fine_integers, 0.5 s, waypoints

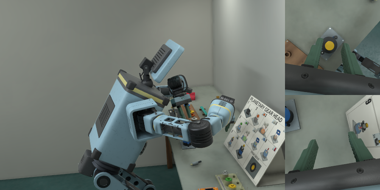R 470 -235 934, 6 48 -87, 98 -18 -3, 59. L 335 -86 977, 15 -41 -90, -94 -34 0, 36. Base. Camera -234 -1737 1645, 18 94 -29, 97 -22 -8
47043,-23480,93391,-21184,-17464,-5165,5904,33497,-8591,97708,23153,-16334,5336,3585,0,0,0

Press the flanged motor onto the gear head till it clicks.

47016,-23484,93373,-21185,-17462,-5159,5905,33597,-8600,98108,23159,-16324,5333,3585,-16,11,0
